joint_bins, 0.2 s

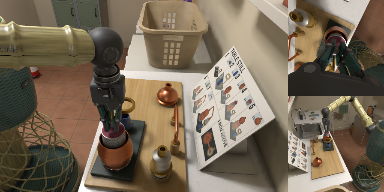R joints 154 44 31 106 -51 -77 121, 675 -328 206, -1 0 -100, -100 -6 1, 13. Torso joints 557. Camera 798 -752 647, -6 78 -63, 100 8 1

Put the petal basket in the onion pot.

122 130 126 133 121 137 132 0 128
